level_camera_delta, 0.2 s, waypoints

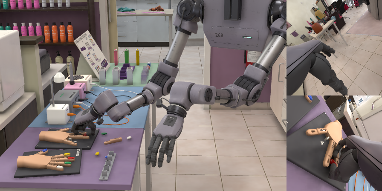R -274 724 1748, -3 94 35, -98 -9 15, 9, tips 15 30 109, 22 64 110, 5 44 74, -11 40 66, -27 37 59. L 38 600 1258, -11 99 -9, 48 14 87, 96, tips 15 12 123, 26 -105 124, 5 -106 125, -16 -106 122, -40 -102 103. Base. Camera 739, -1 30 95, 100 2 0

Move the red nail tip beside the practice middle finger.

R500500500500500500493t500504500i499495500m500500500r500501499l500500500 L500500500i500500500m500500500 B500500500
